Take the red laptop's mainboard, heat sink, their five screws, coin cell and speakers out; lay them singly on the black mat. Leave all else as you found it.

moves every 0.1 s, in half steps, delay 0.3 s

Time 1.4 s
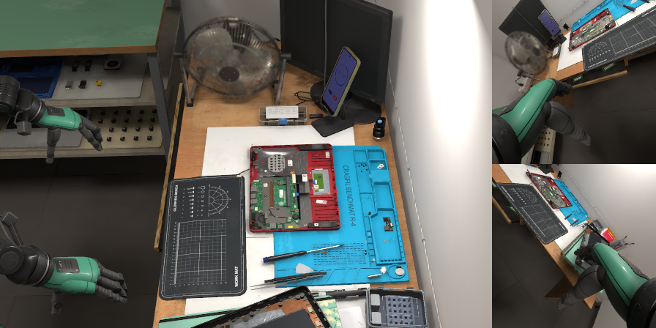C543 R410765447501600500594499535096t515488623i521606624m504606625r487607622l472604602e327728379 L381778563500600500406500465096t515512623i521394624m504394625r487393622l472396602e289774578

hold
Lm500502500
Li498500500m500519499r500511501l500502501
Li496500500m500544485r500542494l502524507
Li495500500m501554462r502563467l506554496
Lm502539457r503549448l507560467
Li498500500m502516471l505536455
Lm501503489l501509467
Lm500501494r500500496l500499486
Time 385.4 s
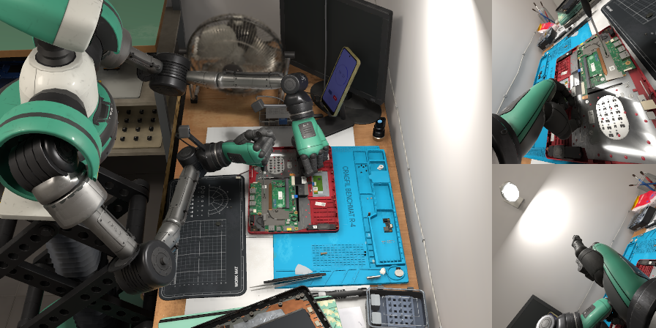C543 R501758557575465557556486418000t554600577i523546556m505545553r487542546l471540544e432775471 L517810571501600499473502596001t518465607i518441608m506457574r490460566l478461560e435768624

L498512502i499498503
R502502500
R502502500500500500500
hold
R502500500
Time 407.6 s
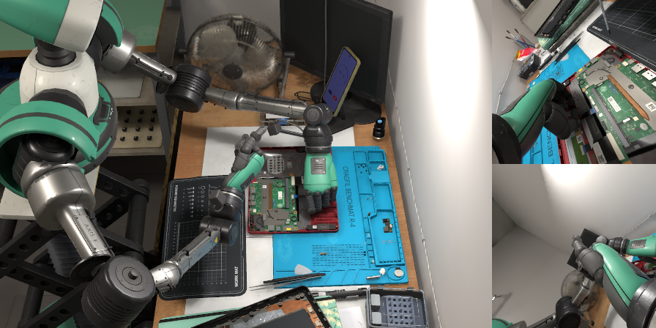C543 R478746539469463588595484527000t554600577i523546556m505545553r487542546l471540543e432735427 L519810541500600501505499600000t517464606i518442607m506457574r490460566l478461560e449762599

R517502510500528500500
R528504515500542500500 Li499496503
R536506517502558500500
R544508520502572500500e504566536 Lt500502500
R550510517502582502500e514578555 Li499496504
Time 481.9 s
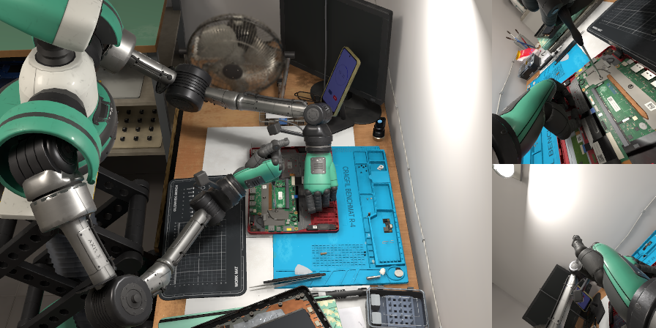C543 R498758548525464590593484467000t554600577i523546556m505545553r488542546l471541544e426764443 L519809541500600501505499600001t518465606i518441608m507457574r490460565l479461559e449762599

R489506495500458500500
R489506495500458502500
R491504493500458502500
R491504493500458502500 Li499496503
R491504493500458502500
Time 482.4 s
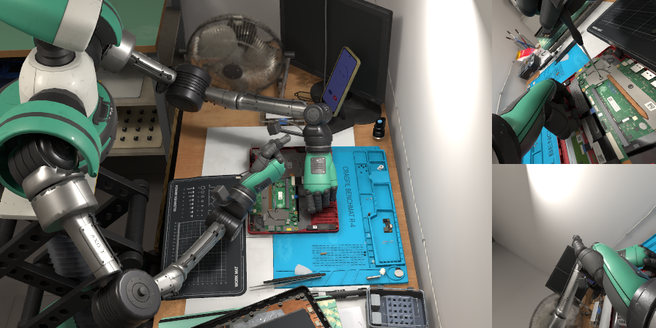C543 R494758548492465593599483502000t554600577i523546556m505545553r488542546l471541543e433753438 L519809541500600501505499600001t518465606i518441608m507457574r490460565l479461559e449762599

R491504493500458502500
R493504491500456502500
R493504491500456502500
R495504490500458502500
R495504490500458500500
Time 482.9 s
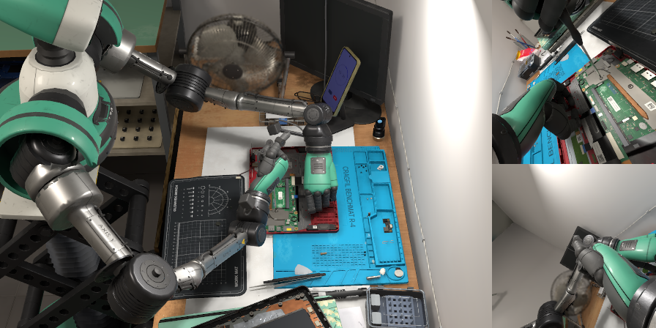C543 R490758545460465585592484537000t554600577i523546556m505545553r488542546l471541543e442745439 L519809541500600501505499600001t518465606i518441608m507457574r490460565l479461559e449762599

R495504488500458502500
R495504488500458502500 Li499496504
R497504488500458502500
R499504488500456502500
R499504488500456502500
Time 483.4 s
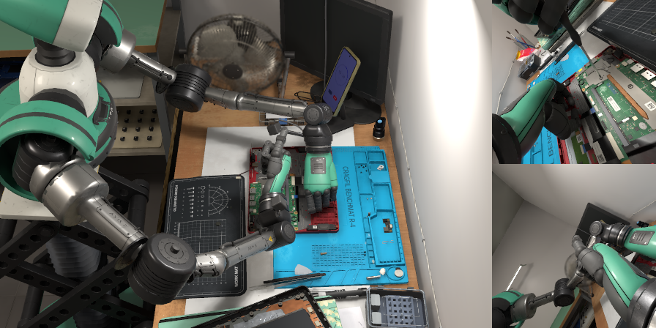C543 R487758542432465565573484567000t554600577i523546556m505545553r488542546l471541543e450741446 L519809541500600501505499600001t518465606i518441608m507457574r490460565l479461559e449762599

R499504488500458502500
R501504488500458502500
R501504488500458502500
R501504490500464502500 L500512502
R501504494500474502500 Li498495503
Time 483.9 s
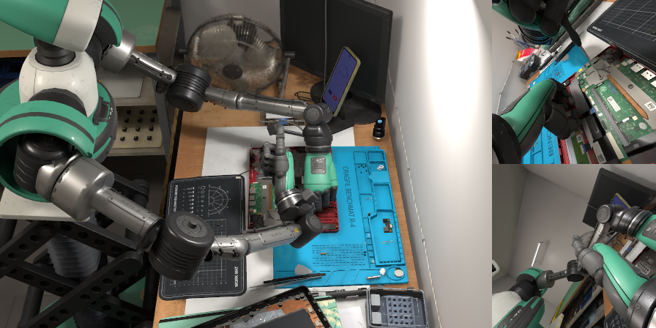C543 R485758538414466537544484588000t554600577i523546556m505545553r488542546l471541543e458740459 L519809541500600501505499600001t518465606i518441608m507457574r490460565l479461559e449762599

R502504496500486502500
hold
hold
hold
R502494500
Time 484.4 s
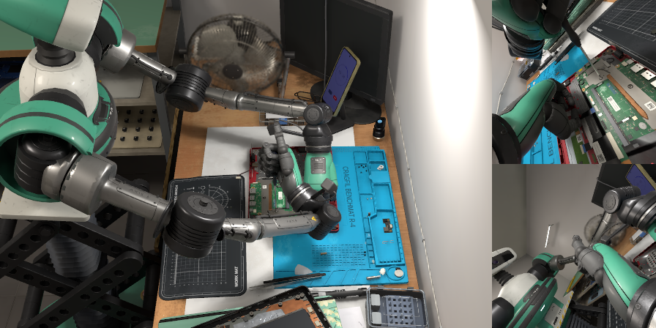C543 R485758535407466517524484596000t554600577i523546556m505545553r488542546l471541543e461741468 L519809541500600501505499600001t518465606i518441608m507456574r490460565l479461559e449762599

R502488500
R502488504502508504500
R503496508502520502500
R503500512500536502500
R504500516500552502500
R508500521500570502500 Li499496504
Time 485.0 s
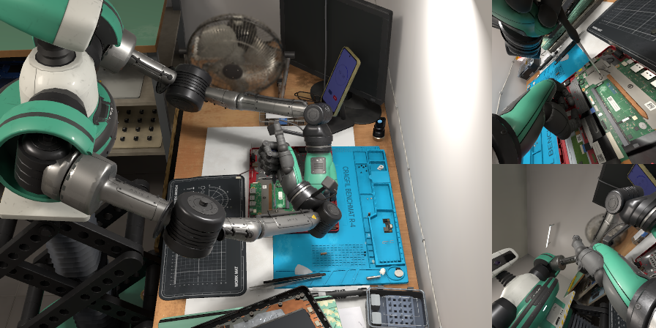C543 R485756536408465520527484595000t554600577i523546556m505545553r488542546l471541543e460740465 L519809541500600501505499600001t518465606i518441608m507456574r490460565l479461559e449762599

R511500525500582502500
R515498525498588502500
R518498522500592502500e427530431
R522498520500592502500
R522500518500590502500 Li498496504
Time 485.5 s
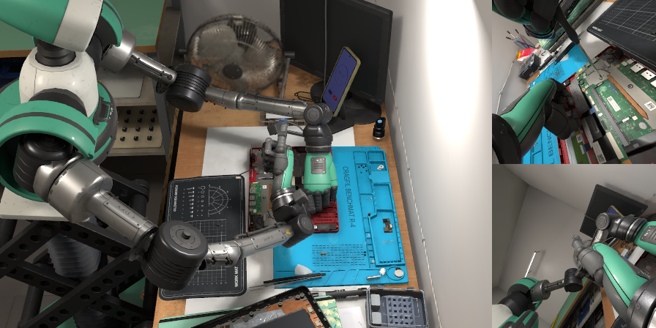C543 R488756543432463564572484567000t554600577i523546556m505545553r488542546l471541543e448743444 L519809541500600501505499600001t518465606i518441608m507457574r490460565l479461559e449762599

R521500512500588502500
R523500508500588502500e412604529
R526500503500590504500e417608557
R528500501502592504500e428604584
R530502495502594504500
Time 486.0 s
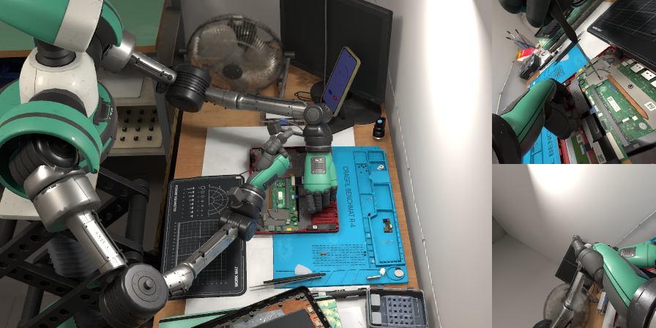C543 R495755548496463593599484498000t554600577i523546556m505545553r488542546l471541543e428760440 L519809541500600501505499600001t518465606i518441608m507457574r490460565l479461559e449762599

R529502491500594502500
R527504487500594504500 Li499495503
R522504484502594504500
R518502480502592502500e498526645
R516502478502590502500e516506639
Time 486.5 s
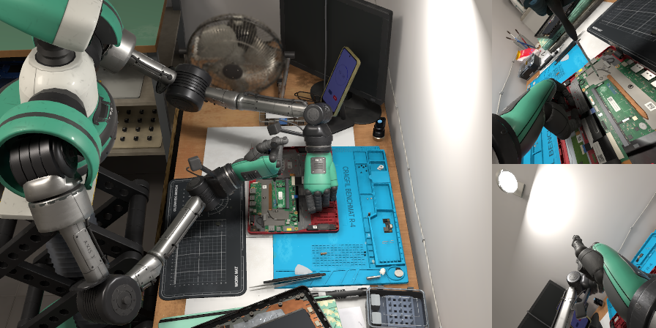C543 R504755546562463569569484429000t554600577i523546556m505545553r488542546l471541543e414782466 L519809541500600501505499600001t518465606i518441608m507457574r490460565l479461559e449762599

R514502479502582502500e530492620
R508502483502568502500e543480590
R505500487500550502500e548476554
R503500492500534502500e543478528
R502502496500514502500e529488505 Li498496503
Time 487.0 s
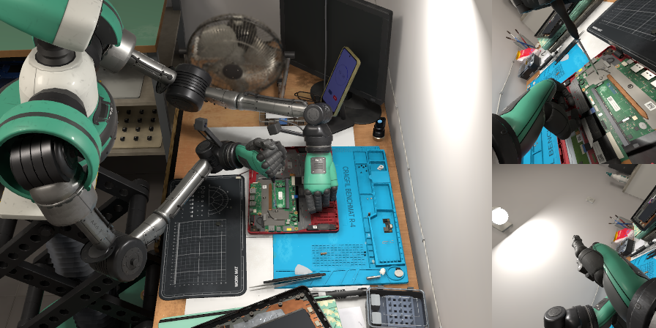C543 R509755539592463508503486401000t554600577i523546556m505545553r488542546l471541543e418784496 L519809541500600501505499600001t518465606i518441608m507457574r490460565l479461559e449762599

R502504502502496500500
R502504504502488500500
R500504504500486500500e498504478
R500502502500490500500
hold
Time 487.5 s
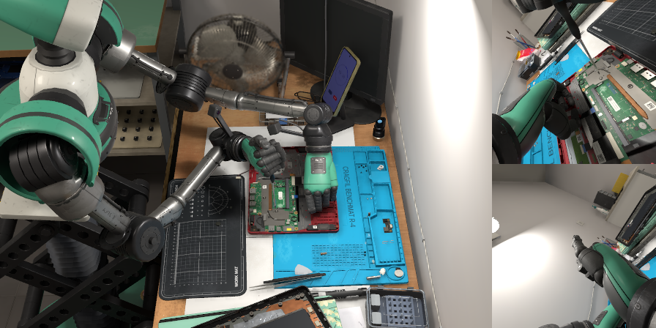C543 R509756537593463493487486402000t554600577i523546556m505545553r488542546l471541543e424781497 L519809541500600501505499600001t518465606i518441608m507457574r490460565l479461559e449762599

hold
hold
R502504502498498500500
R502508504500494500500
R503508506500492500500
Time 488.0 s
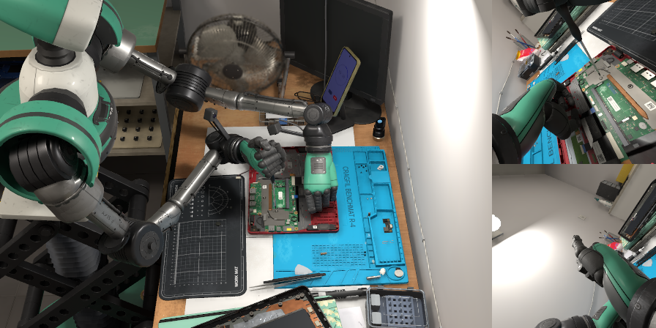C543 R509756538593463498492486401000t554600577i523546556m505545553r488542546l471541543e424781495 L519809541500600501505499600001t518465606i518441608m507457574r490460565l479461559e449762599

R502506504500492500500
R502504502500494500500
R502504502500494500500
R500504502500494502500
hold
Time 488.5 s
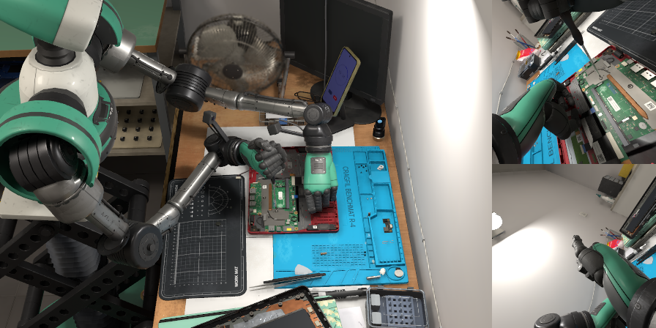C543 R509757539593463503497486401000t554600577i523546556m505545553r488542546l471541543e423782493 L519809541500600501505499600001t518465606i518441608m507457574r490460565l479461559e449762599

R502504500500498500500
hold
hold
hold
hold
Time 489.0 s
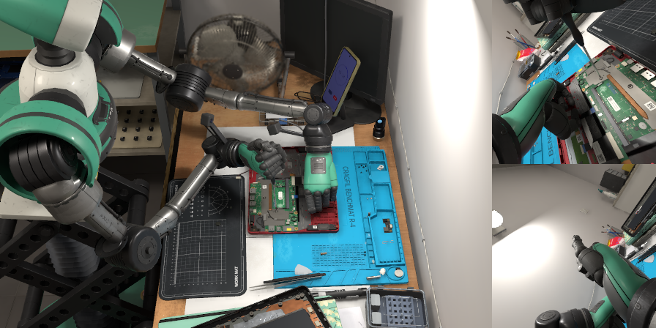C543 R509758539593463506501486401000t554600577i523546556m505545553r488542546l471541543e423782492 L519809541500600501505499600001t518465606i518441608m507457574r490460565l479461559e449762599

R504504500
R504504500500496500500
R502504502500488500500
R498504504500478500500
R497504508500468498500 Li499497503
R495504511500460498500
R493504511500458498500
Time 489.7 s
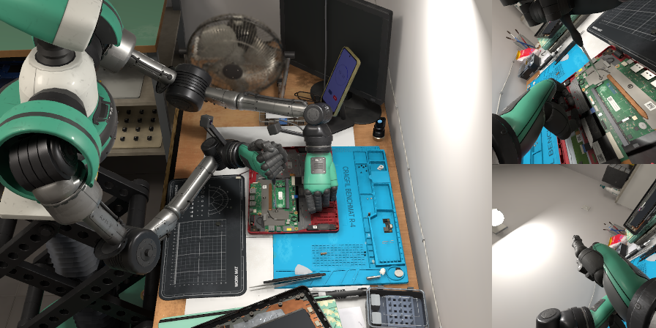C543 R509758540592463513508486401000t554600577i523546556m505545553r488542546l471541544e422782489 L519809541500600501505499600001t518465606i518441608m507457574r490460565l479461559e449762599

R491504509500458500500
R491504509500458500500
R491504507502458498500
R491504507502458498500
R491504507500456500500
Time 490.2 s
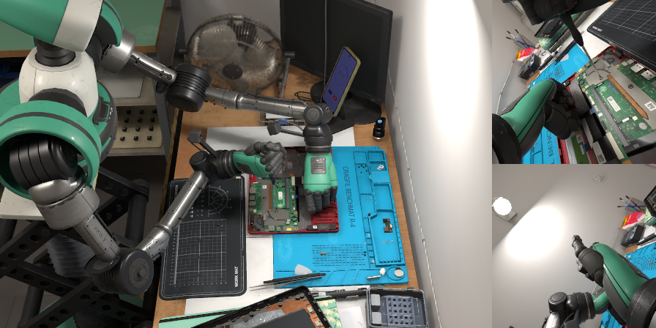C543 R507758544584464541538485409000t554600577i523546556m505545553r488542546l471541544e420783477 L519809541500600501505499600001t518465606i518441608m507457574r490460565l479461559e449762599

R491504507500456500500
R490504505500458500500
R488504505500458500500
R488504503500458500500
R488504503502458500500
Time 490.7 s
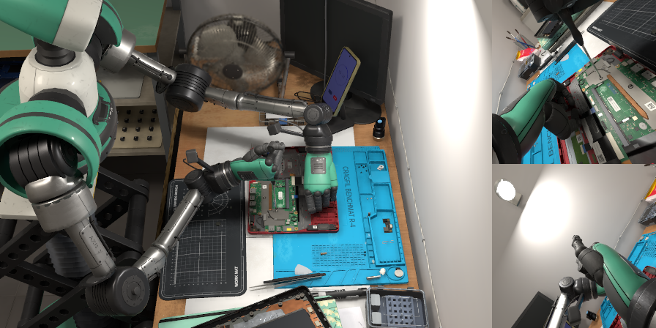C543 R504758547563463568568485428000t554600577i523546556m505545553r488542546l471541543e420778461 L519809541500600501505499600001t518465606i518441608m507457574r490460565l479461559e449762599

R488504501502458500500 Li499496503
R488504501500456500500
R490506499500456500500
R490504499500458502500
R490504499500458502500
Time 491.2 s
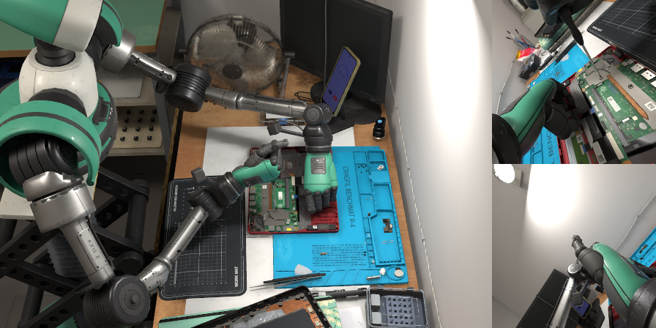C543 R500758548535463586589484457000t554600577i523546556m505545553r488542546l471541543e423770448 L519809541500600501505499600001t518465606i518441608m507457574r490460565l479461559e449762599

R490506497500458502500
R489504495500458500500
R489504495500458502500 Li499496504
R491504495502458502500
R491506493502458502500
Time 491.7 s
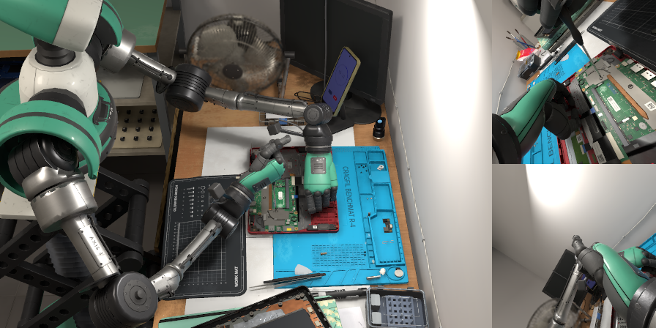C543 R495758548502464593598484492000t554600577i523546556m505545553r488542546l471541543e429759440 L519809541500600501505499600001t518465606i518441608m507457574r490460565l479461559e449762599

R491504493500458500500
R493500493500458500500
R493502493500458500500 Li498496503
R493504493500458500500
R495504490500458500500
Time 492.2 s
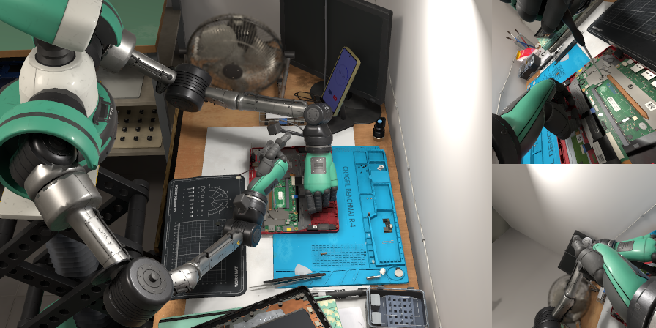C543 R491758546466463587594484530000t554600577i523546556m505545553r488542546l471541543e439747438 L519809541500600501505499600001t518465606i518441608m507457574r490460565l479461559e449762599

R495502490500458500500
R497502490500458500500
R497502488500458500500
R497504488500458500500
R499504488500458500500
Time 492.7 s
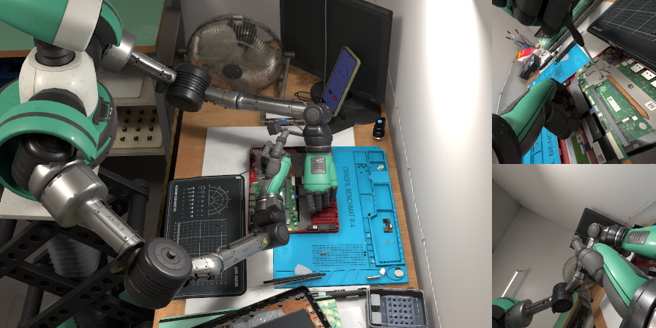C543 R488758543437464569577484562000t554600577i523546556m505545553r488542546l471541544e448742444 L519809541500600501505499600001t518465606i518441608m507457574r490460565l479461559e449762599

R499502490500458500500
R501502488500458502500
R501504488500458502500
R501504488500458500500 Li499495503
R501502490502464500500
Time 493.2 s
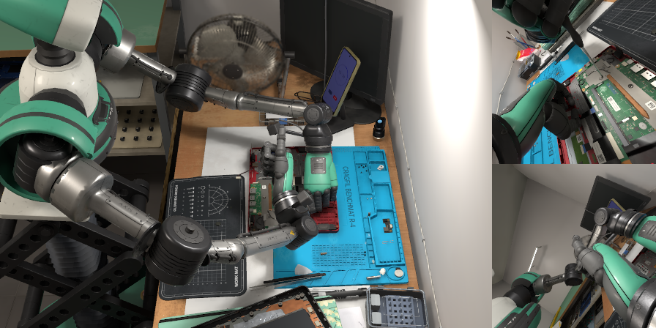C543 R486758539417464542550485586000t554600577i523546556m505545553r488542546l471541544e456741456 L519809541500600501505499600001t518465606i518441608m507457574r490460565l479461559e449762599

R503502492502472502500
R504502496500482502500
R502504498500490502500
hold
hold
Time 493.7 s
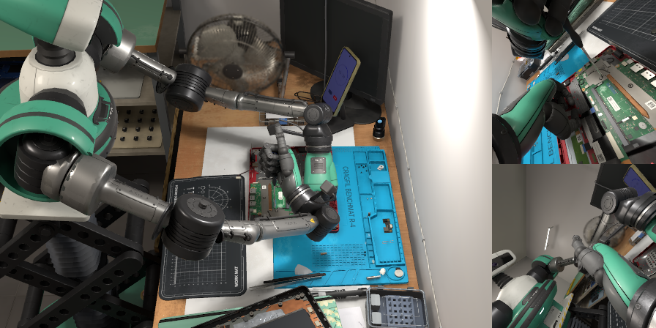C543 R486758535408465518524485596000t554600577i523546556m505545553r488542546l471541544e461742469 L519809541500600501505499600001t518465606i518441608m507456574r490460565l479461559e449762599

Li499496503
hold
hold
hold
hold
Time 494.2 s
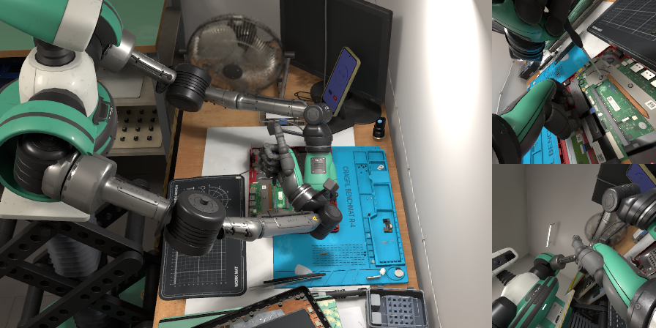C543 R486758535408465516522485596000t554600577i523546556m505545553r488542546l471541544e461742470 L519809541500600501505499600001t518465606i518441608m507456574r490460565l479461559e449762599

hold
hold
Li499497503
R502500500500500500500
R502496500 Li499497504
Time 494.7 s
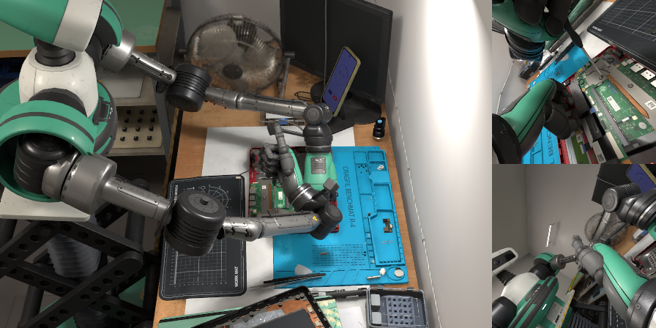C543 R486758535408465516522485596000t554600577i523546556m505545553r488542546l471541544e461742470 L519809541500600501505499600001t518465606i518441608m507456574r490460565l479461559e449762599

R502490500500502502500
R502488504502508504500
R501492506500516502500
R501498510500530502500 Li498496503
R503498514500546500500
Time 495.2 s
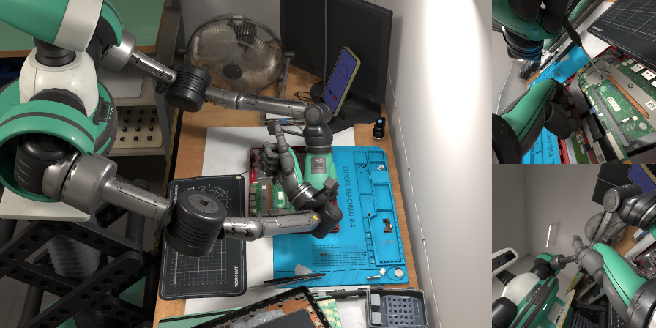C543 R486756535408464517524485596000t554600577i523546556m505545553r488542546l471541543e461741468 L519809541500600501505499600001t518465606i518442608m507457574r490460565l479461559e449762599

R506500520500564502500
R508498523500578500500
R513498525500588502500
R517498524500592502500e426526425
R520500520500592502500e424542445
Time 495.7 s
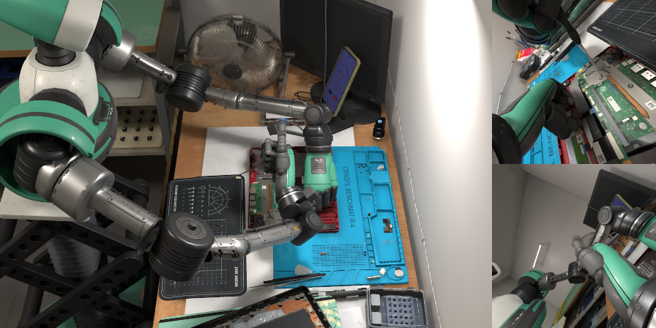C543 R487756541424463554562484577000t554600577i523546556m505545553r488542546l471541543e453741450 L519809541500600501505499600001t518465606i518441608m507457574r490460565l479461559e449762599

R522498518500592502500e420562466
R521500514500588502500
R521500510500586502500
R525498506500586502500
R526498501500588502500e417608575
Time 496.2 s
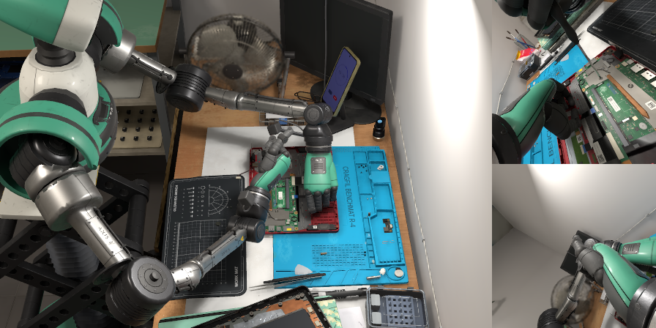C543 R494755548484462591598484511000t554600577i523546556m505545553r488542546l471541543e434754438 L519809541500600501505499600001t518465606i518441608m507457574r490460565l479461559e449762599

R528498497500592502500e431598597
R529502493502594504500 Li499495503
R527504489502594504500
R525504485502594504500
R520502482502594504500
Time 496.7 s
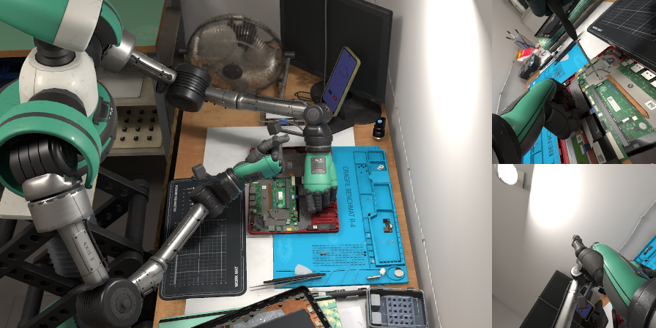C543 R503755547551462577579484441000t554600577i523546556m505545553r488542546l471541543e415778457 L519809541500600501505499600001t518465606i518441608m507457574r490460565l479461559e449762599

R520502478502592502500e508512644 Li498496503
R516502478500586502500e528494624
R510502479500576502500e550480596
R506502483502560504500e555476565
R503500490502542502500e550476539
